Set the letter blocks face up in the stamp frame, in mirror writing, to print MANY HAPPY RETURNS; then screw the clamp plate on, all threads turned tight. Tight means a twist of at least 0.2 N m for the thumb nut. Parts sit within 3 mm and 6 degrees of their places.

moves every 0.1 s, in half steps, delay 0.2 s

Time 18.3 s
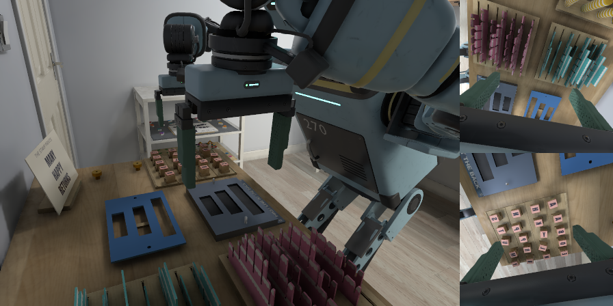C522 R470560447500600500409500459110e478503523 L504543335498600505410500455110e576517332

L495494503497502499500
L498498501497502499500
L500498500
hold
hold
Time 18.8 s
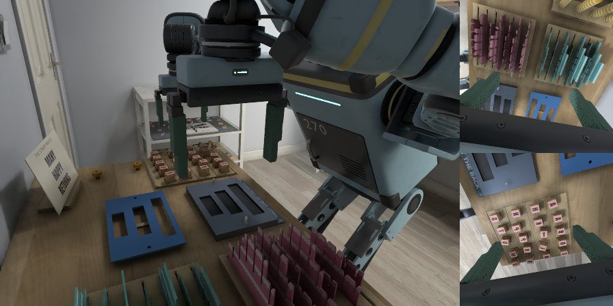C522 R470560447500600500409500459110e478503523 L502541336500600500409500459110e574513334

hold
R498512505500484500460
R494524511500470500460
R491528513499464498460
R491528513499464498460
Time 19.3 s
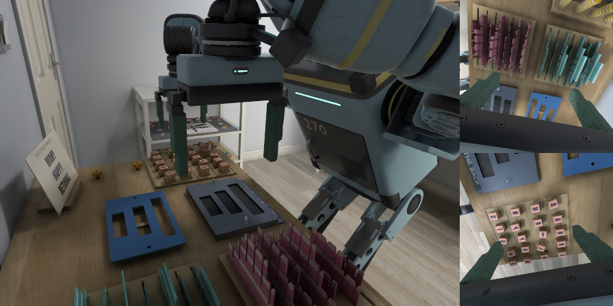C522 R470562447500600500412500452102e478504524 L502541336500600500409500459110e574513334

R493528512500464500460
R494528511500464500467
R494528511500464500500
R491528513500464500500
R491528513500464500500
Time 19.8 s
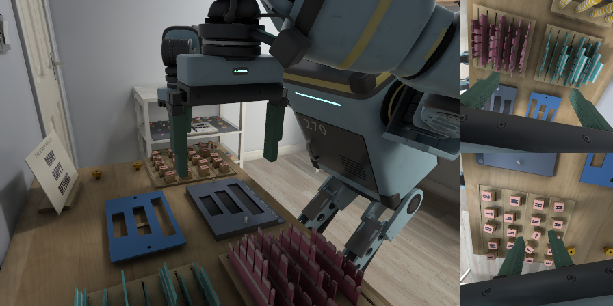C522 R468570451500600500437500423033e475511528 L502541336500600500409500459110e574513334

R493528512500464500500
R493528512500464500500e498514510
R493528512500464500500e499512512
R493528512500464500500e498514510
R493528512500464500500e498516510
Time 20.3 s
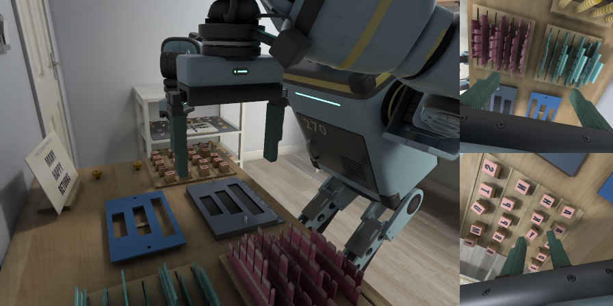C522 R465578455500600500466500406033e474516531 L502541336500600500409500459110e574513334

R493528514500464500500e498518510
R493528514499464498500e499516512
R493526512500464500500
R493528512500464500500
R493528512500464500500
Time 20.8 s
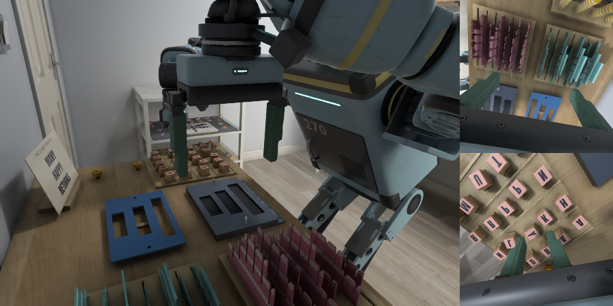C522 R463586458500600500500500400033e474520534 L502541336500600500409500459110e574513334

R493524512500468500500
R496516506500480500500
hold
R500500500
hold
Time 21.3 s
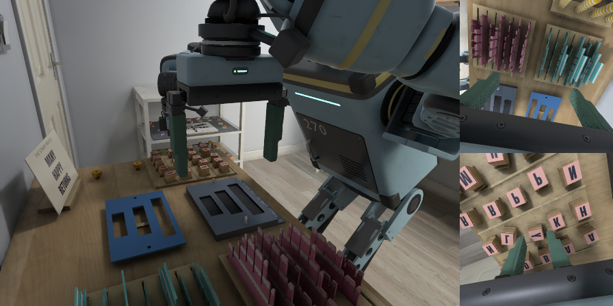C522 R462591460500600500523500403033e474523535 L502541336500600500409500459110e574513334

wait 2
R496512500
R493524499
R496530500502498499500
R500524500
R500516500500500500500
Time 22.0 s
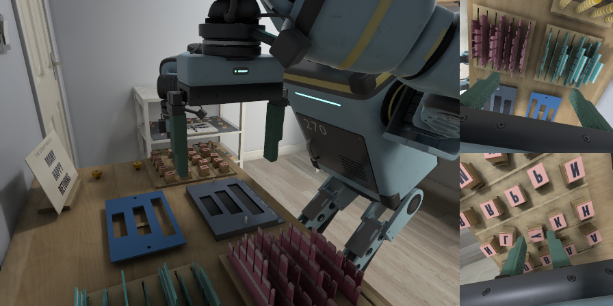C522 R461593460500600500523500403033e473525535 L502541336500600500409500459110e574513334

R500510500
hold
hold
R500498500500500500479
hold
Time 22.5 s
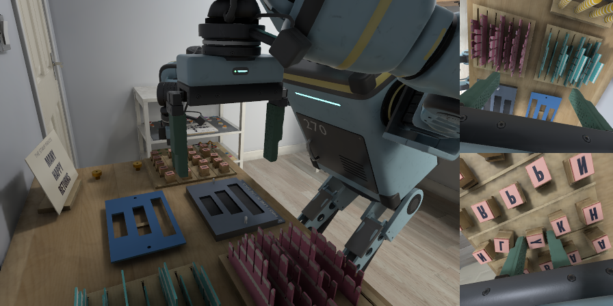C522 R461597460500600500523500403033e473527534 L502541336500600500409500459110e574513334

hold
hold
hold
hold
R500472500
R502444495500502500500e504472500
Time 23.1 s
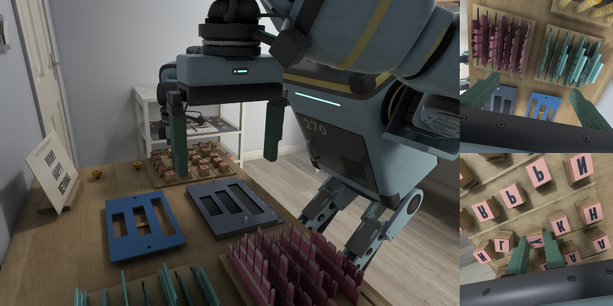C522 R461597460500600500523500403023e473526534 L502541336500600500409500459110e574513334

R509440482500510500500e503466488
R518456467502520499500
R523476454502528499500
R526494448502532499500
R531502444502536499500
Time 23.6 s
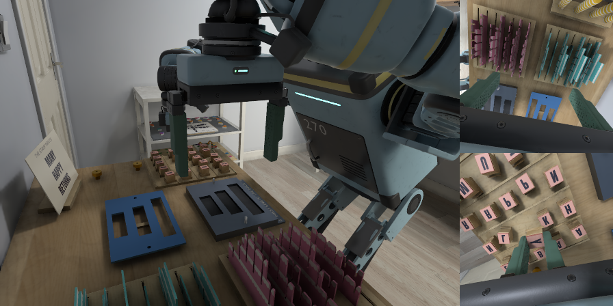C522 R464585454500600501510501401023e473520529 L502541336500600500409500459110e574513334

R530502442500536500500
R528502443500534500500e499492441
R529502444502534499500e502490437
R529502444502536499500e504490438
R531502444502536499500
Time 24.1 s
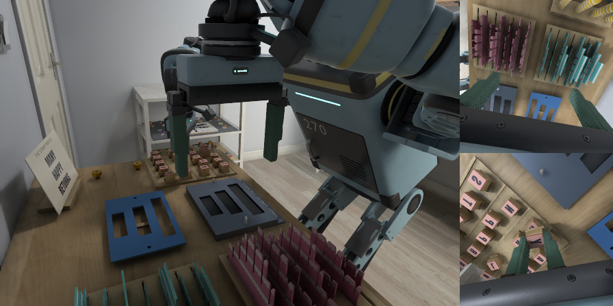C522 R472586440502600502480502402023e472519517 L502541336500600500409500459110e574513334

R530500442500536500500
R530502442500536500500
R531502444502534499500
R529502444502534499500
R528502443500536500500
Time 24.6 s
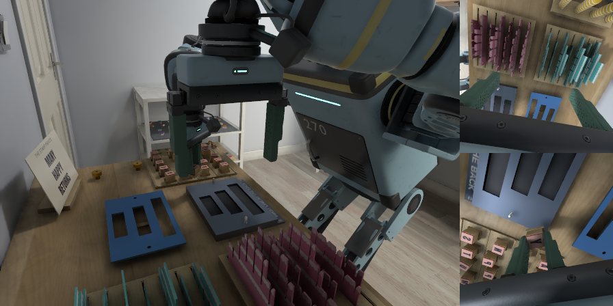C522 R481586423504600503446505416023e475517497 L502541336500600500409500459110e574513334

R530502442500536500500
R531502444502534499500
R531502444502534499500e526496442
R530502442502536499500
R527502445503534501500
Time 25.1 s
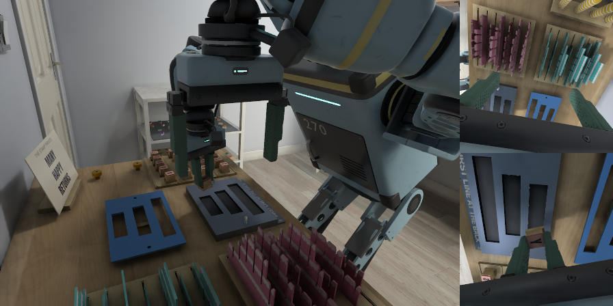C522 R490587407506600503421506439023e481518481 L502541336500600500409500459110e574513334

R523508456500528500500
R518514467500520500500
R509512482500512500500
hold
hold
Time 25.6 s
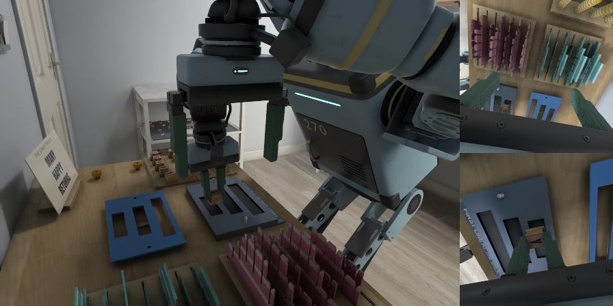C522 R495589397507600503409507458023e486519471 L502541336500600500409500459110e574513334

hold
hold
R498514501
R499526503497500499500
R499530503
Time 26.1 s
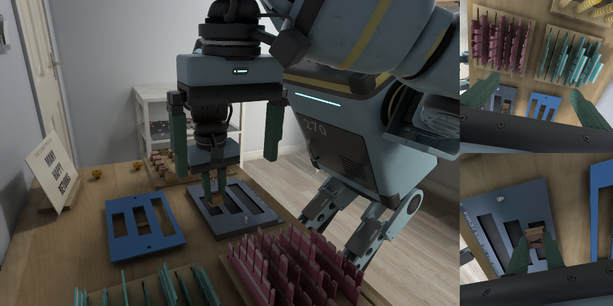C522 R495589397506600503409507459023e486520470 L502541336500600500409500459110e574513334

R499524503
R499516498
R498510496499500503500
R501510497497500508500
R502510499494500511510
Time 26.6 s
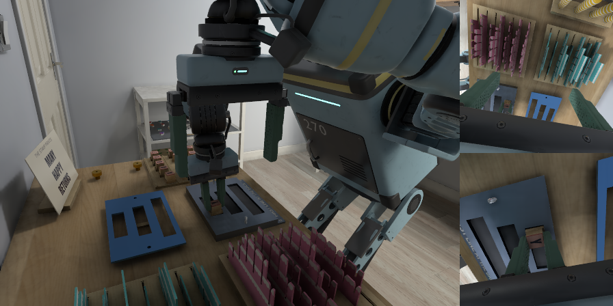C522 R495596397507600502409507459023e485523471 L502541336500600500409500459110e574513334

R502506499495500509508
R500502500
hold
hold
hold
R500472504
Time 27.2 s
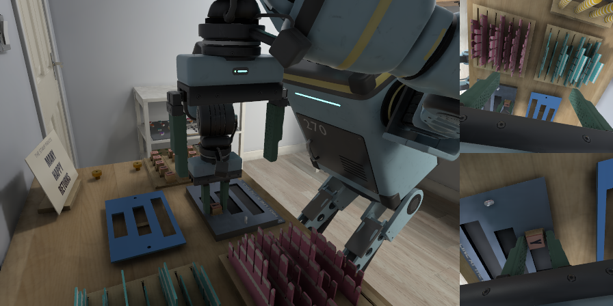C522 R495597397500600499409500459031e485522471 L502541336500600500409500459110e574513334

R497446517500500500503
R491454551
R484478585e469466576
R477492601502500499500e467472590
R479498605e471482593
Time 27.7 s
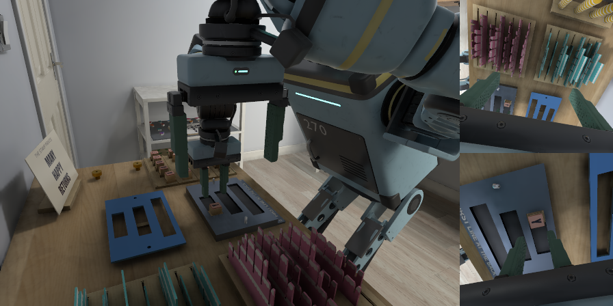C522 R493589407500600498409499459034e481515481 L502541336500600500409500459110e574513334

R480504604e476488595 L500502500
R480502604503502501500
R480500604
R481502600
R483508581
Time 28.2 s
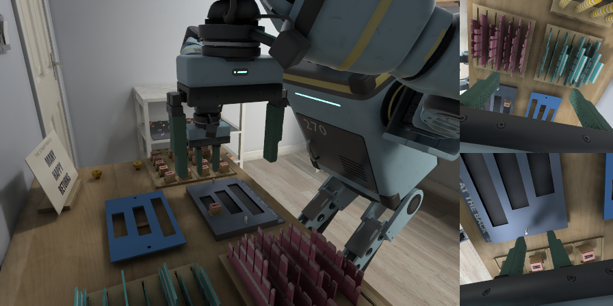C522 R488589433500600500408500460034e476511502 L502541336500600500409500459110e574513334

R489512556
R494508529
R500504509
hold
hold
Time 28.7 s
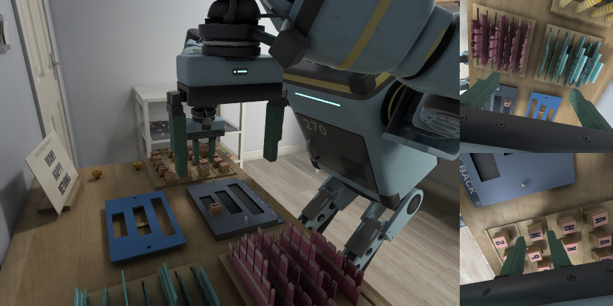C522 R485591449500600500408500460034e474513521 L502541336500600500409500459110e574513334

R498512501e499502494
R499526503e497506495
R499530503e496510497
R501526502
R500518500
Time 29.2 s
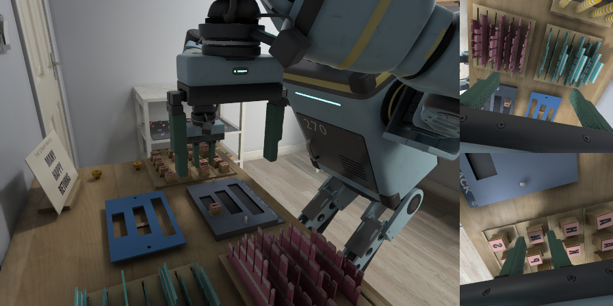C522 R484595449500600500408500460034e474514520 L502541336500600500409500459110e574513334

R499508498
hold
hold
R500500500500500500478
hold
hold
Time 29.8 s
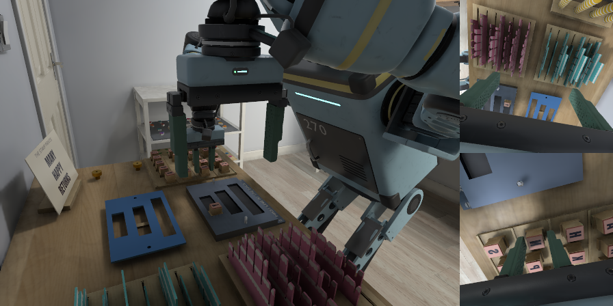C522 R484597449500600500408500460034e473515520 L502541336500600500409500459110e574513334

hold
hold
hold
R502470499
R502444495
R506440466501500497500
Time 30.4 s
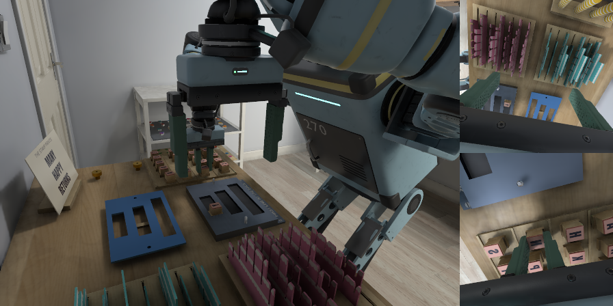C522 R484595449500600500408500460023e474514520 L502541336500600500409500459110e574513334

R511456433e506478438
R513478410501498497500e507488411
R516496402501498497500e509500401
R519504398500500496500
R518506397500500496500
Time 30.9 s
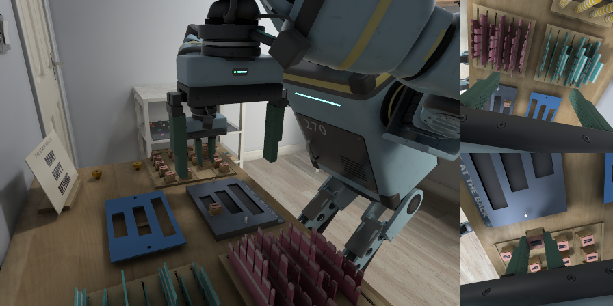C522 R487585434502600501409502459023e475510509 L502541336500600500409500459110e574513334

R517506399501500497500
R516506402501500497500
R514512423
R510516447499500498500
R503512474
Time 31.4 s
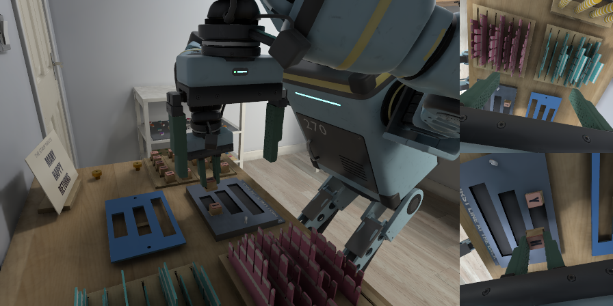C522 R492587405506600503409507459023e482517478 L502541336500600500409500459110e574513334

hold
hold
hold
hold
hold
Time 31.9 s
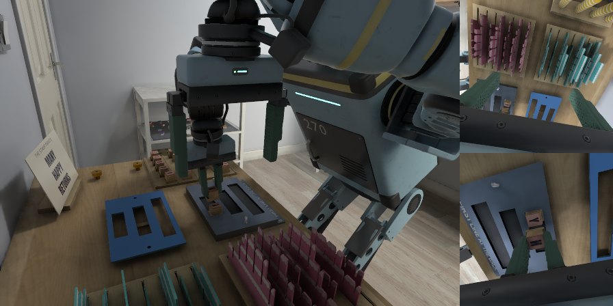C522 R493589402506600502409507459023e483518475 L502541336500600500409500459110e574513334

R500514500
R500528500
R500530500503498501500
R500522500
R501516497500500500500
R498510496498500501500
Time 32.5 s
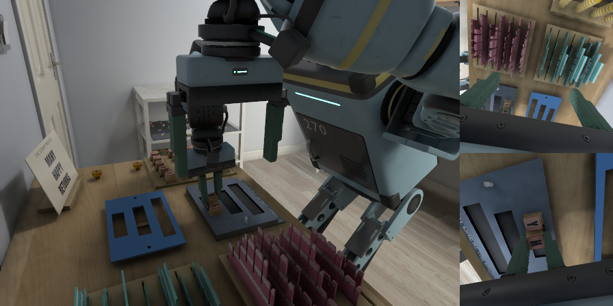C522 R493594402506600504409507459023e483521474 L502541336500600500409500459110e574513334

R499510498497500508500e504490498
R502510499495500513510
R502506499495500509508
R500502500
hold
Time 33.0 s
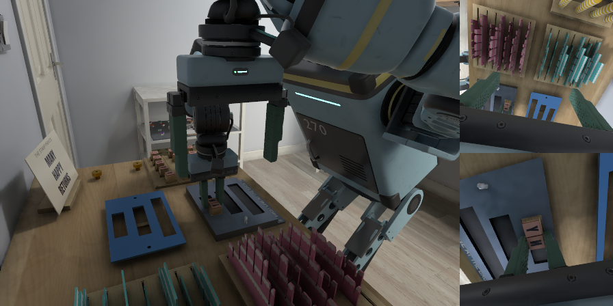C522 R493597401500600501409500459031e484520474 L502541336500600500409500459110e574513334

hold
hold
R497474504
R492450511500500500503
R471454533500498500500
R449476557500494500500
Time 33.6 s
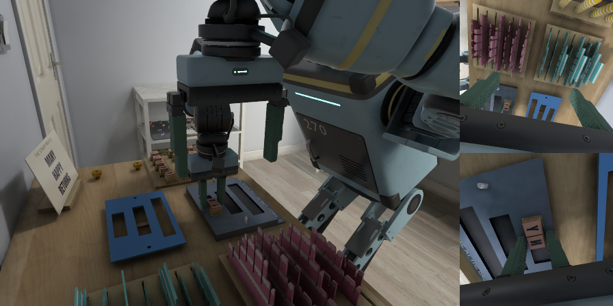C522 R493595401500600501409500459031e484519475 L502541336500600500409500459110e574513334

R436492570500492500500
R434500575500492500500e474494572
R436502574500492500500
R437500574500492500500
R436502574502494499500
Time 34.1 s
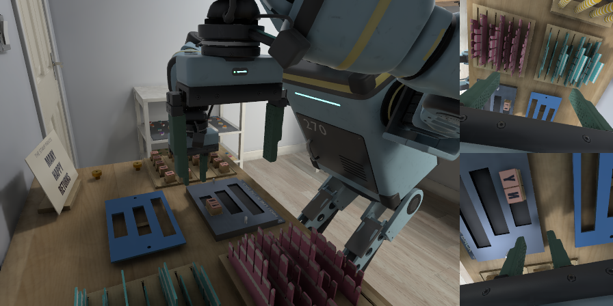C522 R479589416500600500411500454034e477515491 L502541336500600500409500459110e574513334

R436504572502494499500
R451508556500494500500
R467512538
R484508518500498500500
hold
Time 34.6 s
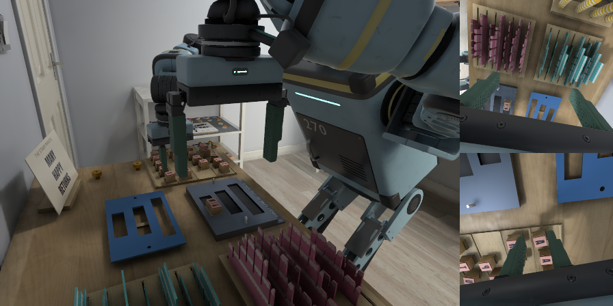C522 R463590435500600500414500448034e473517509 L502541336500600500409500459110e574513334

R500500500
hold
R500502500
R498514501e500500496
R499524503
R501528502
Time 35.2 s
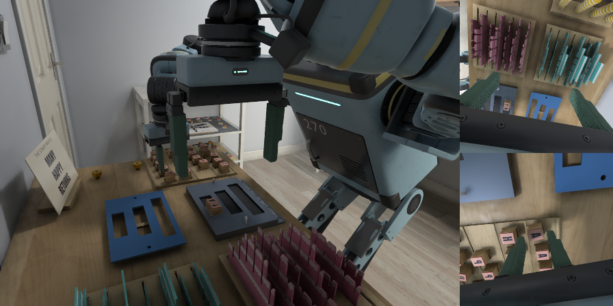C522 R461591437500600500415500448034e473518511 L502541336500600500409500459110e574513334

R501526502
R500518500
R499508498
R500504500
hold
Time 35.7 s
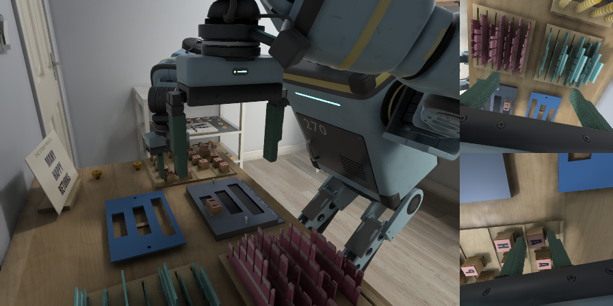C522 R461597438500600500415500448034e472520510 L502541336500600500409500459110e574513334

hold
R500500500500500500478
hold
hold
hold
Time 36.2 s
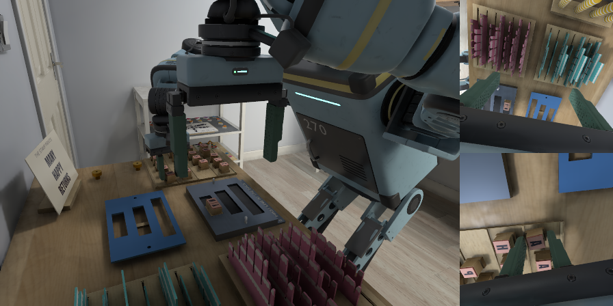C522 R461598438500600500415500448024e472520510 L502541336500600500409500459110e574513334

hold
hold
R500474500
R503448496
R518440478501502497500
R539450460501504497500
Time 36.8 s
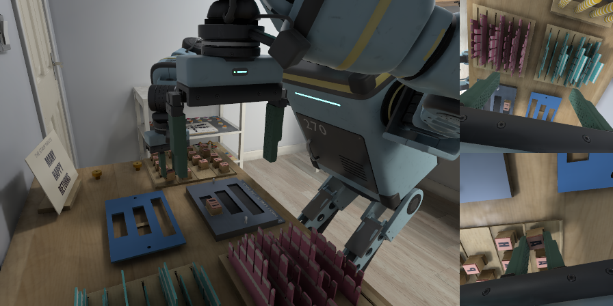C522 R461592437500600500415500448023e473518511 L502541336500600500409500459110e574513334

R553472444501506497500e512476446
R563494433503508496500
R566504429503508496500
R566506429500508496500
R565506432500510496500
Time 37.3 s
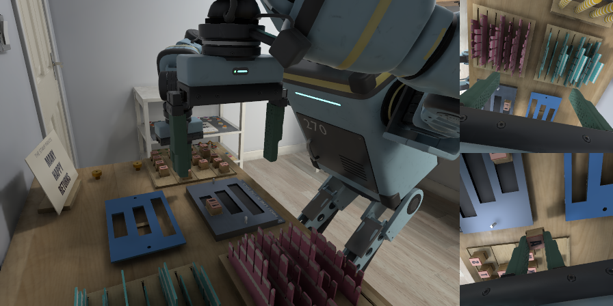C522 R474586424503600502412503452023e475514500 L502541336500600500409500459110e574513334

R562506435500508496500
R551510448501506497500
R532516465
R515512484500502500500
R505504496
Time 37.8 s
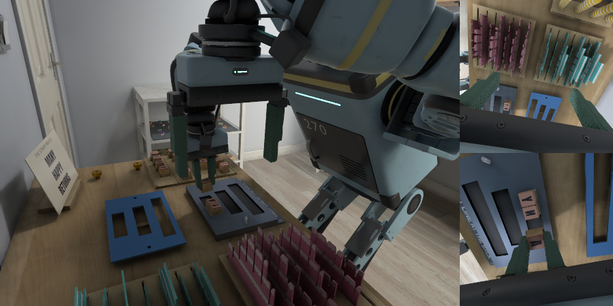C522 R490588408506600503409507458023e480516482 L502541336500600500409500459110e574513334

hold
hold
R500512500
R500526500502500499500
R500530500
R499526498e502506495
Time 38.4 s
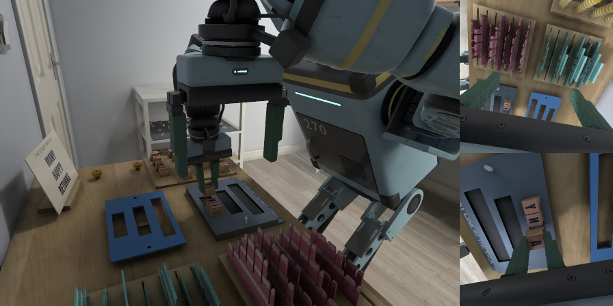C522 R491591407506600503409507459023e481518479 L502541336500600500409500459110e574513334

R499518498
R498510496499500503500
R499510498497500508500
R500510500495500513510
R500506500496500511508
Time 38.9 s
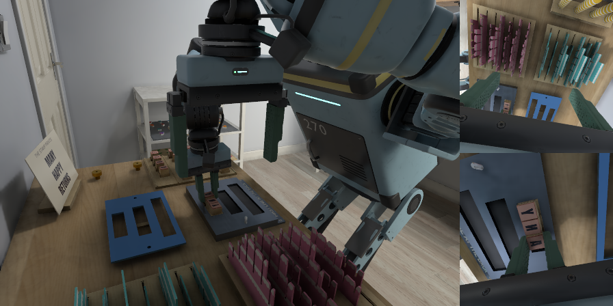C522 R491596406505600503409506459023e482519478 L502541336500600500409500459110e574513334

hold
hold
hold
hold
R501470506
R500444518500500500503
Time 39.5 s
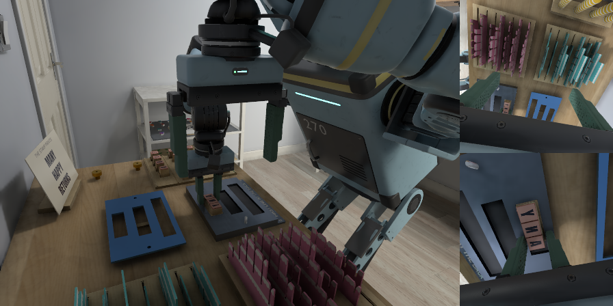C522 R491597406499600501409500459031e482518478 L502541336500600500409500459110e574513334

R496454553500498500500
R491480588
R488494605499498498500
R489498609499496498500e480482604
R491502608e488486601
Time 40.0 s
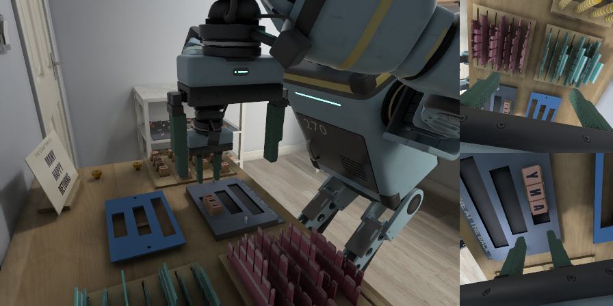C522 R489588420499600500409499458034e479512490 L502541336500600500409500459110e574513334

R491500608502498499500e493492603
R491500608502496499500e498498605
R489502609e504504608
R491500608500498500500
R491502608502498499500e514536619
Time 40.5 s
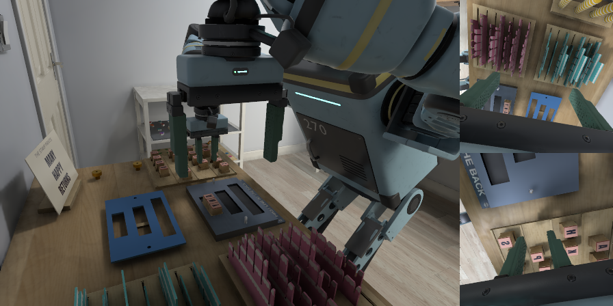C522 R486588449500600500411500455034e475509519 L502541336500600500409500459110e574513334

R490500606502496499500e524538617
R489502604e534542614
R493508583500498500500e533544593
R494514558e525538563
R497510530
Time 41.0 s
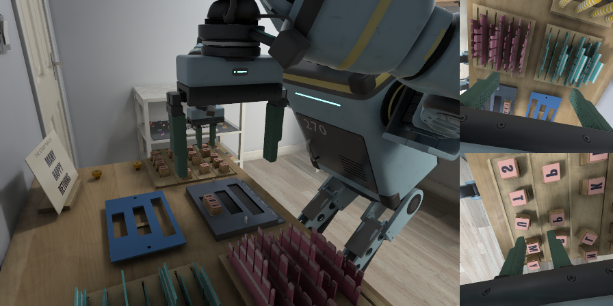C522 R483589480500600499412500453034e482520556 L502541336500600500409500459110e574513334

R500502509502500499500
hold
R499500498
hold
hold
